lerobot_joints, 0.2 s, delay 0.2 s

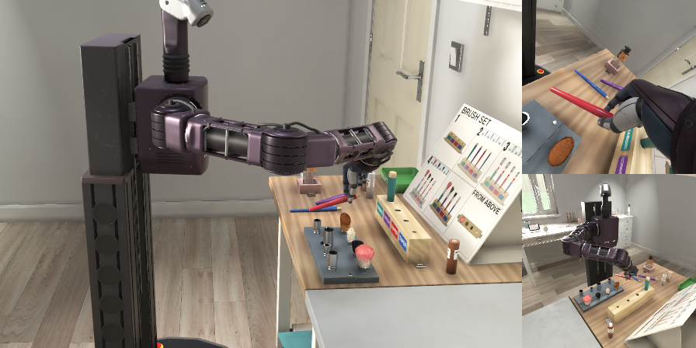R joints 91 39 -95 85 128 -71 -65, 481 -78 81, -8 1 -100, -25 97 3, 4, tips 13 27 105, 13 51 106, 5 37 57, -8 34 50, -18 34 45. Torso joints 559. Base. Camera 351 -1564 637, -5 95 -32, 100 6 1
{"j1.pos": 91.2, "j2.pos": 39.2, "j3.pos": -94.7, "j4.pos": 84.7, "j5.pos": 128.1, "j6.pos": -71.2, "j7.pos": -65.0, "grip.pos": 5, "thumb_x.pos": 12.9, "thumb_y.pos": 27.1, "thumb_z.pos": 104.9, "index_x.pos": 12.9, "index_y.pos": 51.4, "index_z.pos": 105.7, "middle_x.pos": 5.4, "middle_y.pos": 36.8, "middle_z.pos": 56.5, "ring_x.pos": -8.2, "ring_y.pos": 34.4, "ring_z.pos": 50.3, "little_x.pos": -17.9, "little_y.pos": 33.8, "little_z.pos": 45.5, "t1.pos": 558.6, "forward.pos": 0.0, "left.pos": 0.0, "turn_left.pos": 0.0}

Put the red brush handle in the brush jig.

{"j1.pos": 95.3, "j2.pos": 46.7, "j3.pos": -91.3, "j4.pos": 91.7, "j5.pos": 128.4, "j6.pos": -64.9, "j7.pos": -76.0, "grip.pos": 0, "thumb_x.pos": 13.7, "thumb_y.pos": 33.3, "thumb_z.pos": 103.4, "index_x.pos": 13.5, "index_y.pos": 45.5, "index_z.pos": 104.1, "middle_x.pos": 5.3, "middle_y.pos": 36.7, "middle_z.pos": 57.0, "ring_x.pos": -8.1, "ring_y.pos": 34.9, "ring_z.pos": 50.2, "little_x.pos": -17.7, "little_y.pos": 34.2, "little_z.pos": 45.3, "t1.pos": 555.2, "forward.pos": 0.0, "left.pos": -0.1, "turn_left.pos": 0.0}
